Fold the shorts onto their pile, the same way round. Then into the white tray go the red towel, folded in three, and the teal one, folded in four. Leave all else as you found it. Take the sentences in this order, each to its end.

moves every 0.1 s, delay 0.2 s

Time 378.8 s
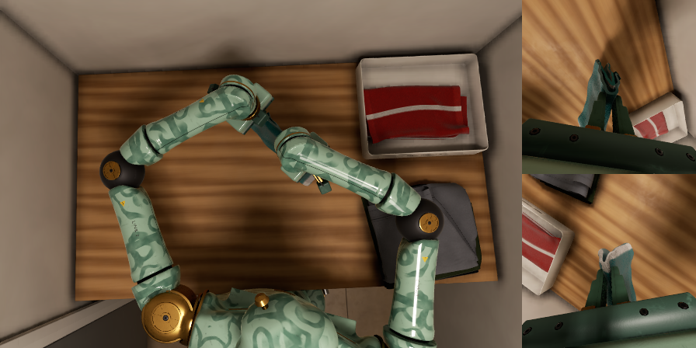C582 R530754291527596505437522426010e576707247 L498754319524597509563478574012e421714272

R505484514506485497500 L495486496505486497500
R505485514505485497500 L496486496505486497500
R505485514506486498500 L497486497505486498500
R504485514506486498500 L498486496505486499500
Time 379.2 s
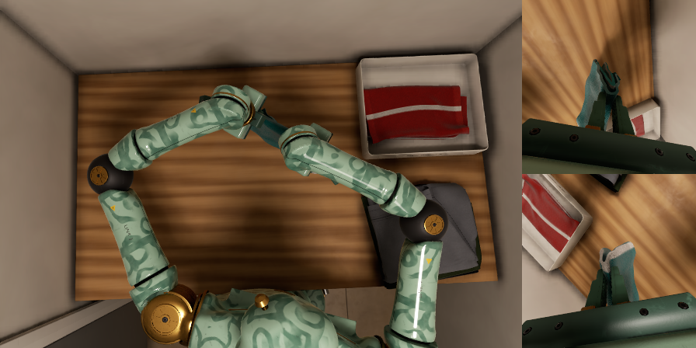C582 R533748298529594518454530416009e578705247 L495748318525595521545470584012e416711270

R503485514506486498500e497514502 L498485495505486499500
R502485514506485499500e496514503 L497485495505486498500
R502485514507485499500 L498486495505486498500
R502485514507485499500 L499486495505486499500
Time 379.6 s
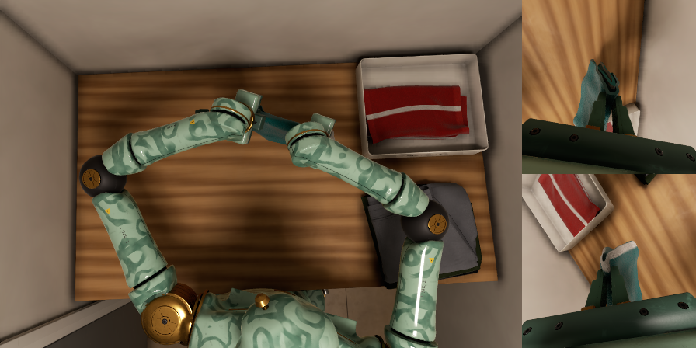C582 R535742305527592530473537411009e579706247 L494742318522592533526462589012e414707268

R502485514506486499500 L500486494505486500500
R501485514506486500500 L500486495505486500500
R500486514506486501500 L501486495505486500500
R500486514506486501500 L501486494505486500500
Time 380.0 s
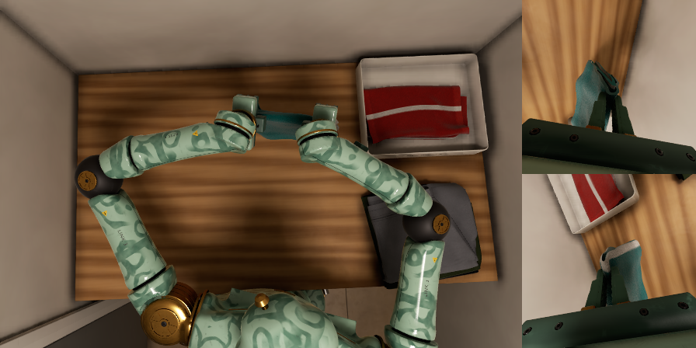C582 R536736313521588542493544411009e581710247 L494736316515589544507455589011e414702268

R500487512506487500500 L502487494504488500500
R499488509506488500500 L502488495504489500500
R499490506504491500500 L502491496503491500500
R499493503503494500500 L502494496502494500500
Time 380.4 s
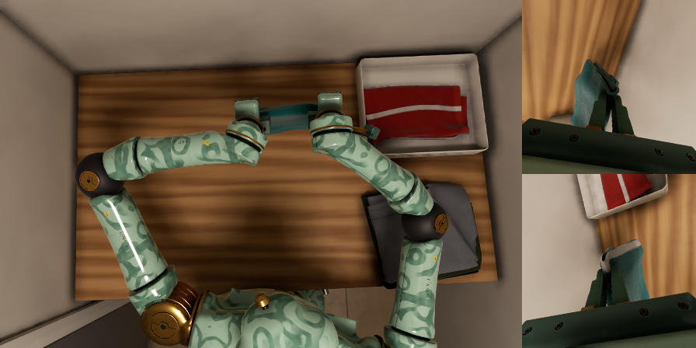C582 R537730321510584553512551415009e582714247 L494730315505585553488448585011e419693267

R498497500502497500500 L501497496501497500500
hold
hold
hold
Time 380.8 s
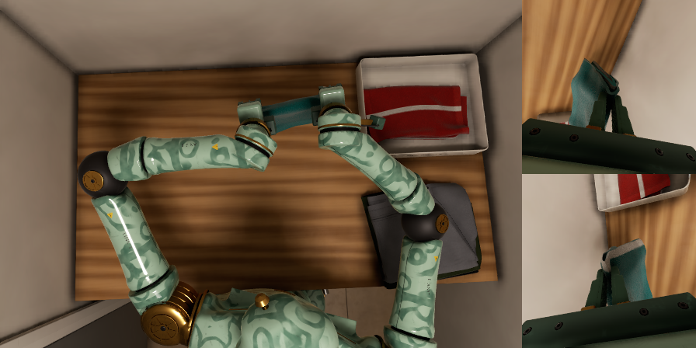C582 R536728324506583556518554418009e582714247 L494728315500583555482446582011e421690267

L500499498
hold
hold
hold
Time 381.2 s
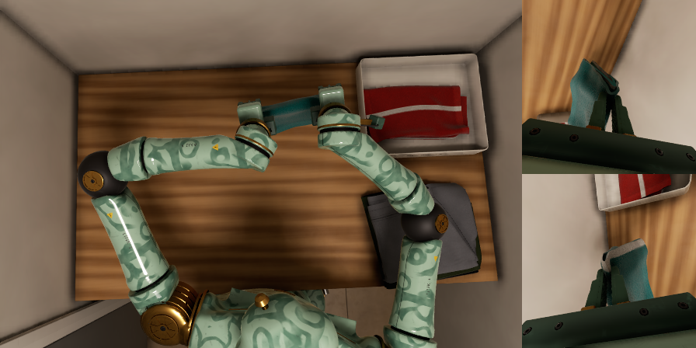C582 R536728324506583556518554418009e582714247 L494728315500583555482446582011e421691267

hold
hold
hold
hold
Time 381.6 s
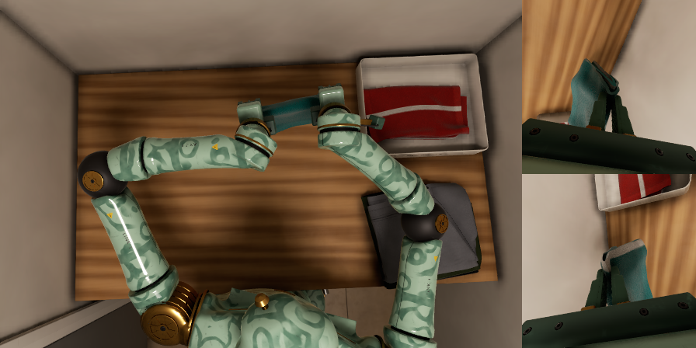C582 R536728324506583556518554418009e582714247 L494728315500583555482446582011e421691267

hold
hold
hold
hold
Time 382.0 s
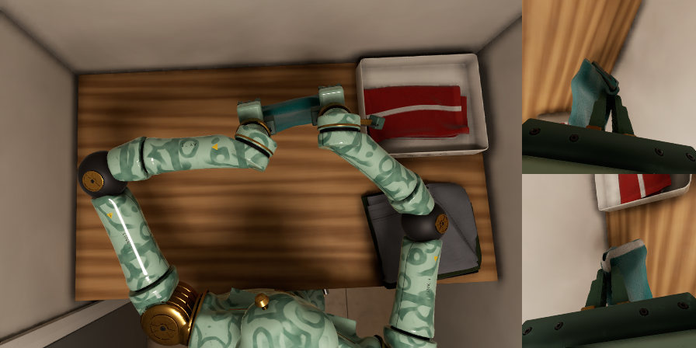C582 R536728324506583556518554418009e582714247 L494728315500583555482446582011e421691267

hold
hold
hold
hold
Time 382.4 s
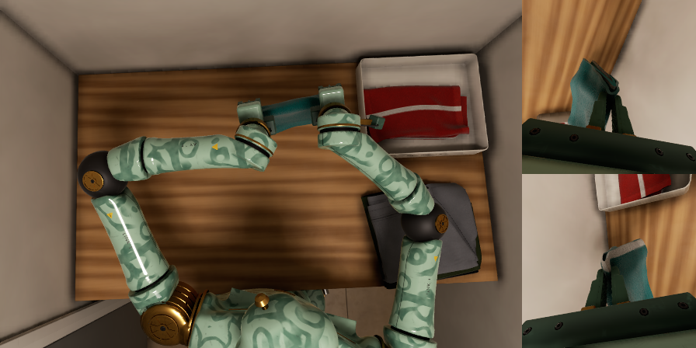C582 R536728324506583556518554418009e582714247 L494728315500583555482446582011e421691267

hold
Re488512502
R499499495500499501500e482521503
Re476527503
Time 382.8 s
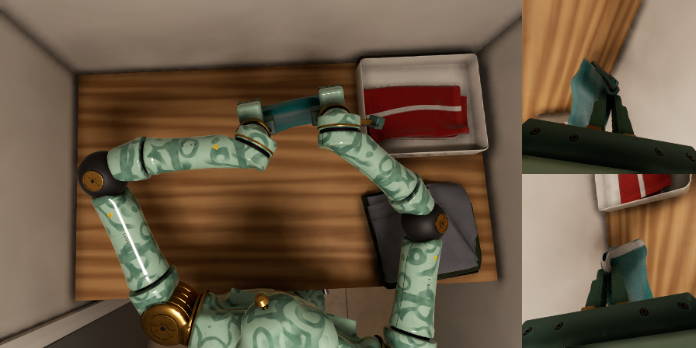C582 R536728324506583556518554418009e582714247 L494728315500583555482446582011e421691267

R499501494e473526502
Re471524501
R499501493500500499500e469521499
R499502493e472516498
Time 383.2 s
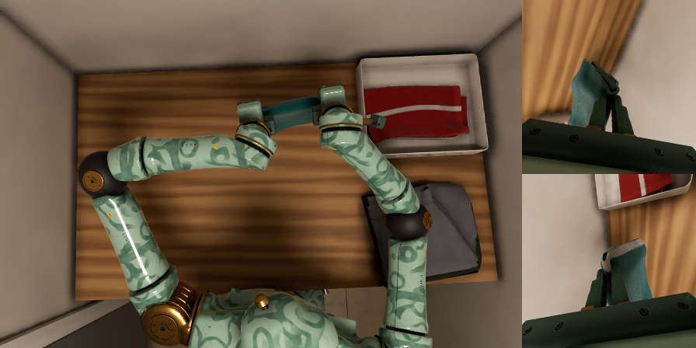C582 R536728324505583556518554418009e575724248 L494728315500583555482446582011e421690267

Re484506499
hold
hold
hold
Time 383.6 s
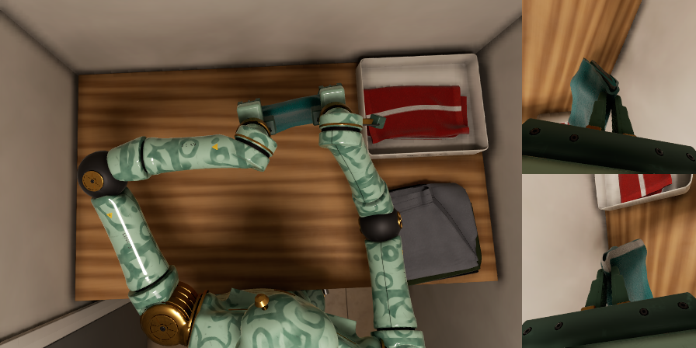C582 R536728324505583556518554418009e563732247 L494728315500583555482446582011e421690267

hold
B502496499
B505490498
B509483497
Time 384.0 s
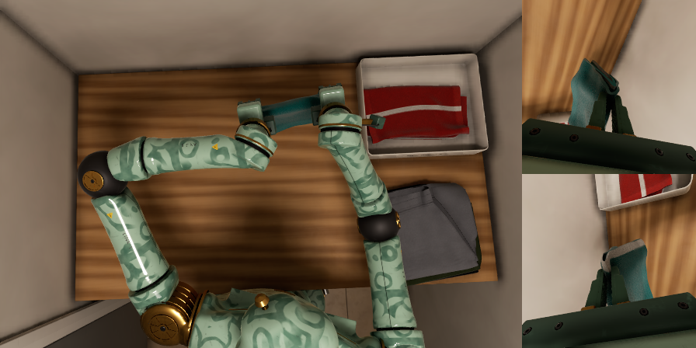C582 R536728324505583556518555418009e563732247 L494728315500583555482446582011e421690267

B512476495
B515470494
B516467493
B517466493
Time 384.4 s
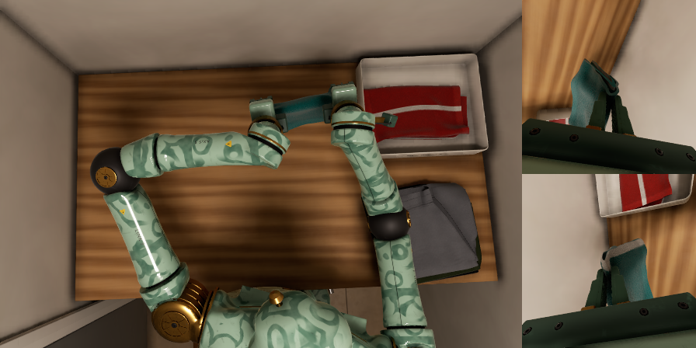C582 R544728325506583556517555418009e571732248 L503728316501583555483446582011e429691269

B516467493
B515469494
B513473494
B511479496
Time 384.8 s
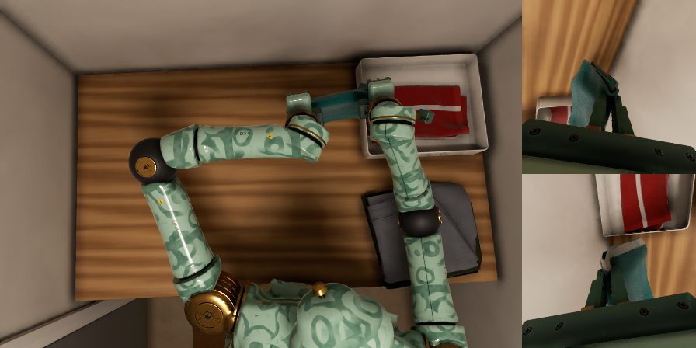C582 R564728328507583556516555418009e588732250 L521728320502583555484446583011e446690274

B507487497
hold
hold
hold
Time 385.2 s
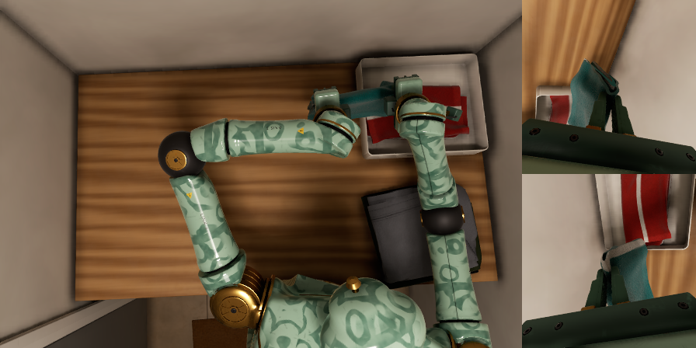C582 R576728329508583556514555417009e599732251 L534728322502583555485446583011e458690277

hold
hold
hold
hold
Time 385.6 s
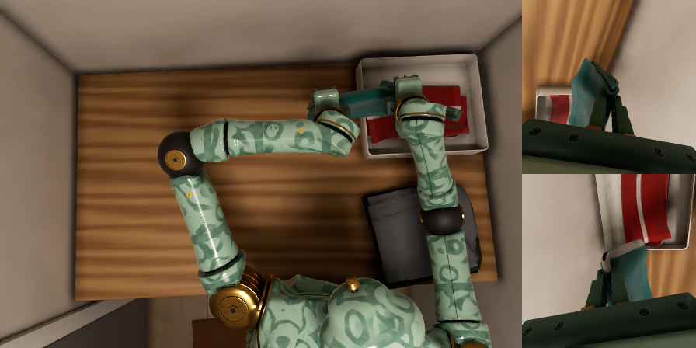C582 R576728329508583556515555417009e599732251 L533728321503583555485446583011e458690277

L499501497
hold
hold
hold
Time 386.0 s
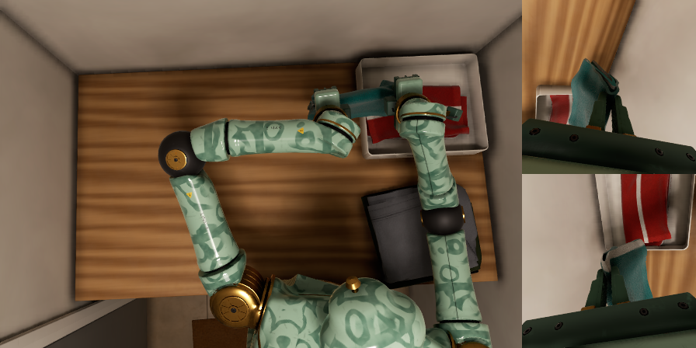C582 R576728329508583556515555417009e599732251 L533728321503583555485446583011e458691277

hold
hold
L500499498
hold
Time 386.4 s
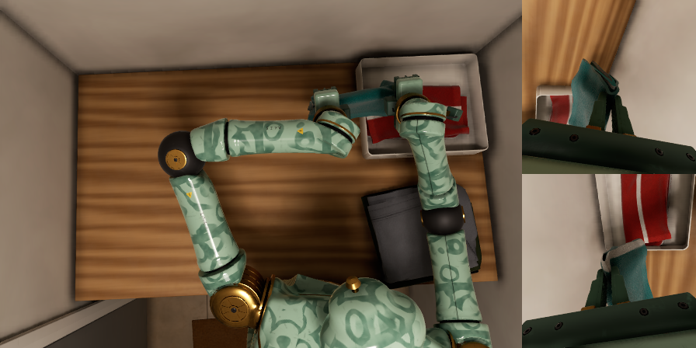C582 R576728329508582556515555417009e599732251 L533728321503583555485446583011e458691277

hold
hold
hold
hold
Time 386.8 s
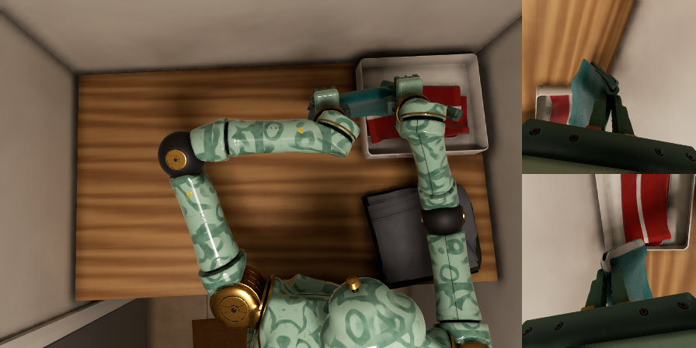C582 R576728329508583556515555417009e599732251 L533728322503583555485446583011e458691277

hold
hold
hold
R503501494500500500500 L504500499501500500500
R508502496501500500500 L509501501
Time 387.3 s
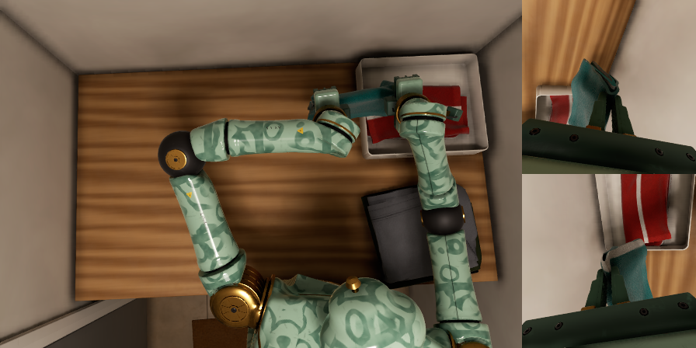C582 R576728329508583556515555417009e599732251 L533728322503583555485446583011e458691277

R515503499502501500500 L516502505502501500500
R520504501503501501500 L521503508503502501500
R523505503503501501500 L525504509504502501500
R527506505504502501500 L528506510505502500500
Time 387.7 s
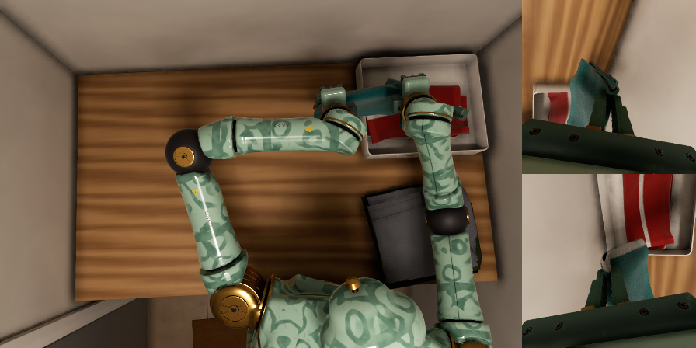C582 R582729331508581558513557419009e604734251 L539729324503582557487444582011e463691279

R528507506504502501500 L528506511505502500500
R526507506504502501500 L527507512504502500500
R525508507504502501500 L526507512504502500500
R525508507504502501500 L526508512505502500500
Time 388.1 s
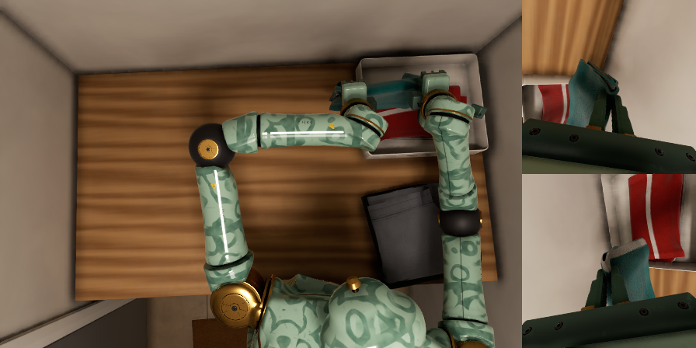C582 R592732335509578562511561421009e611736250 L550732329503579561489439579011e472693282

R526509508504502501500 L527508512505503500500
R525508508504502501500 L526508512505503500500
R524509508504502501500 L526508512505502500500
R525509508505502500500 L526509512504502500500
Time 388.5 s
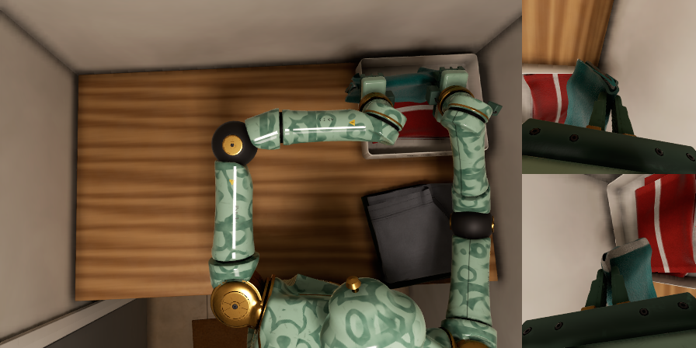C582 R604735340510575565508565424009e618737248 L561735335505575565492435576011e482697284

R526510509505502500500 L527510513504502500500
R527511509504501501500 L527510513505502500500
R526511509504501501500 L526511513505502500500
R526512510505502501500 L525512513504502500500
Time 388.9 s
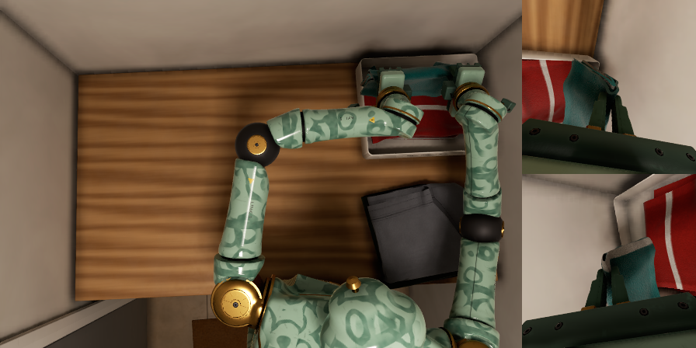C582 R615739345512571570506569428009e625739245 L572739342506572569494431572010e494701285

R522513510505502501500 L522513513504502500500
R519514510505502500500 L519515513505502500500
R512513510505501500500 L513516513505502500500
R506514511505500501500 L508518512504501500500
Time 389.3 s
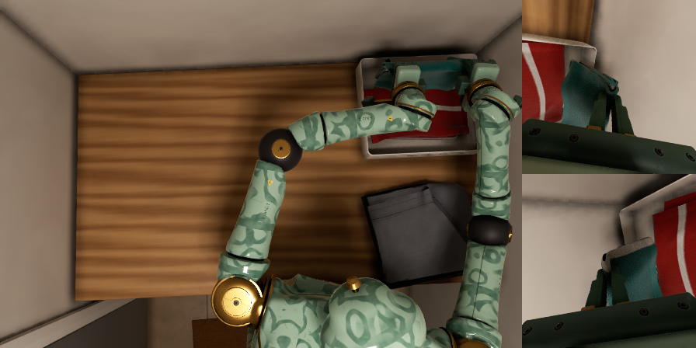C582 R627745352513566574504574433009e630740243 L584746350508567574496426567010e508708283

R502516511505500501500 L506521511504501500500
R500518511506499500500 L506524509504502500500
R497517510506498500500 L504524507503502501500
R493514509506498501500 L501523505503501500500
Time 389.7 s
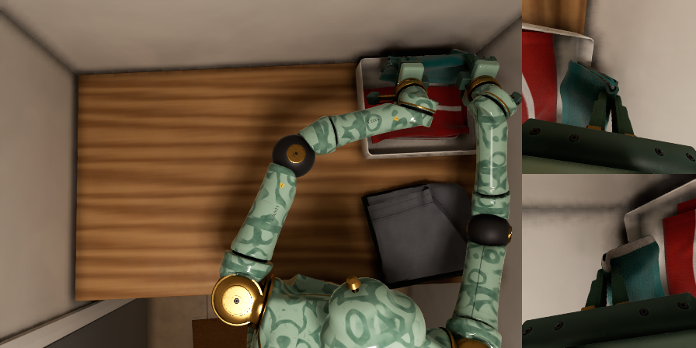C582 R630752358514562577503577437009e629741243 L588753355509563577498423564010e513713281

R490507506 L500519501502501500500
R489500503504498500500 L499513497
R488493499 L500507492500502500500
hold
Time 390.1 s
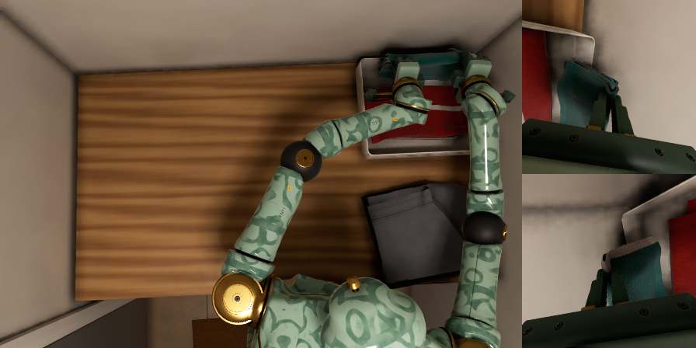C582 R632761363513560579503579439009e627742244 L589762361508561579498421561010e517719280

R486485495504497500500 L503501486500503500500
R486484495 L503501486
hold
hold
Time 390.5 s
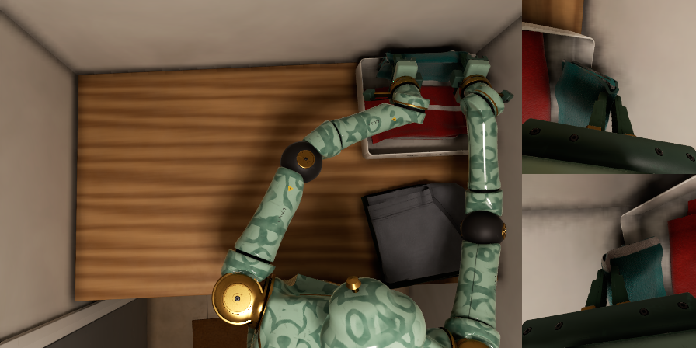C582 R632763364514560579503579439009e626741244 L589762362509560580498420560010e518720279

hold
hold
hold
hold
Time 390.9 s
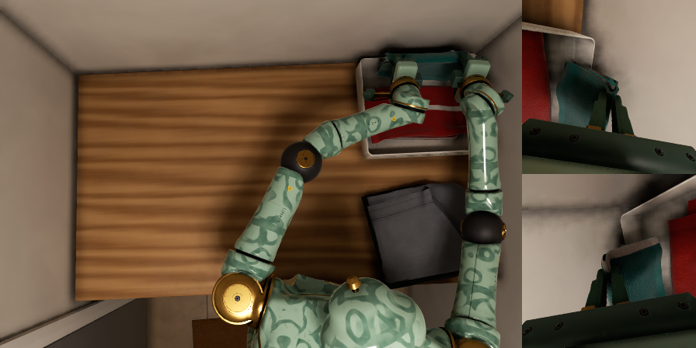C582 R632763364514560579503579439009e626741244 L589763362509560580498420560010e518720280

hold
hold
hold
hold
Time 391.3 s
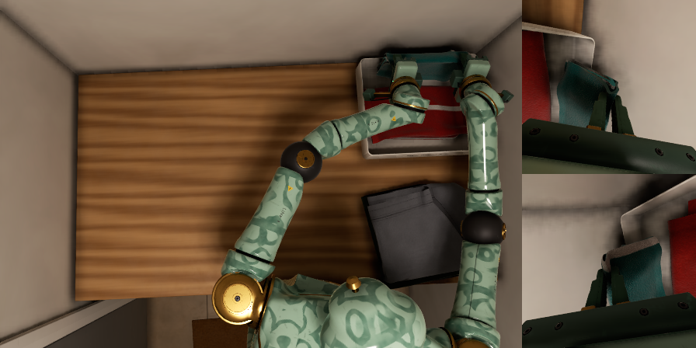C582 R632763364514560579503579439009e626741244 L589763362509560580498420560010e518720280

hold
hold
hold
hold
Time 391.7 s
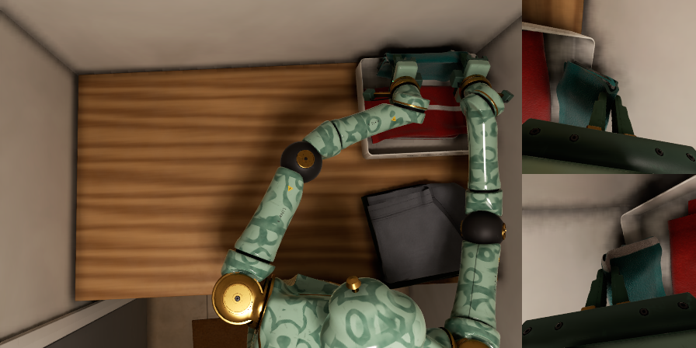C582 R632763364514560579503579439009e626741244 L589763362509560580498420560010e518720280

hold
hold
hold
hold
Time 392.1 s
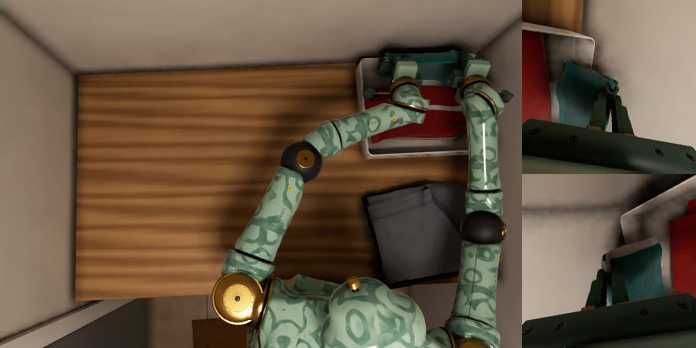C582 R632763364514560579503579439009e626741244 L589763362509560580498420560010e518720280

R486489492503497500500 L503505484498502500500
R487494488501497500500 L503509480496502500500
R490500483498498500500 L503512475494502500500
R491502478495498500500 L502513470492502500500
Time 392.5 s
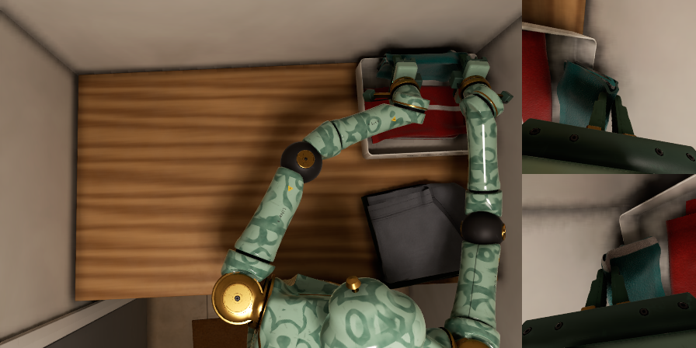C582 R632764362514561578503579439009e627742244 L589764361508561579497421561010e518720279

R492502474493498500500 L502513466490502500500e510506495
R493500471491498499500 L502511464488502499500e511505496
R494501471490498499500 L503510465487502499500
R493502473491498499500 L502511467488501500500
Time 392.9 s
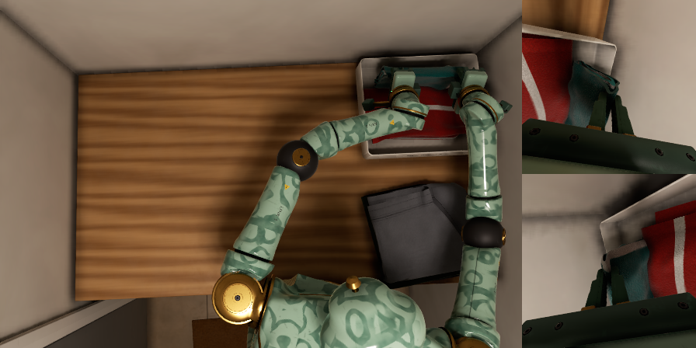C582 R633770353515571569502569428009e630748240 L589769352509571570497430571010e515720281

R493502478493498500500 L501510472490501500500
R494500484495499500500 L501507479493501500500
R494497491497499500500 L501503486
R494496495 L500501491
